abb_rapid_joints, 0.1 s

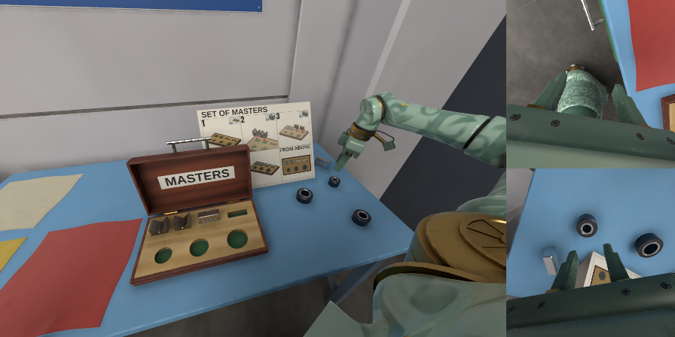R joints 90 103 -78 95 -109 95 -60, 384 -598 897, 17 9 -98, -41 91 1, 39. L joints 79 68 -56 131 -137 129 -135, 405 290 909, 1 -1 -100, 51 -86 2, 70. Torso joints 216. Base. Head -38 38. Camera 189 -53 1261, 62 -48 -62, -62 -79 0
T_ROB_R: MoveAbsJ [89.6,102.8,-77.5,95.5,-109.4,95.0,-60.5], vmax, fine, tool0;
T_ROB_R: g_MoveTo 38.7;
T_ROB_L: MoveAbsJ [78.7,67.8,-56.1,131.2,-137.2,129.4,-135.2], vmax, fine, tool0;
T_ROB_L: g_MoveTo 69.5;
Set_torso [215.5];
Set_base [0.0,0.0,0.0];
Set_head [-38.0,38.0];

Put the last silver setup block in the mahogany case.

T_ROB_R: MoveAbsJ [88.0,95.9,-75.4,82.1,-111.6,96.2,-61.7], vmax, fine, tool0;
T_ROB_L: MoveAbsJ [78.7,67.7,-56.2,131.2,-137.2,129.4,-135.3], vmax, fine, tool0;
Set_base [0.0,-0.1,0.0];
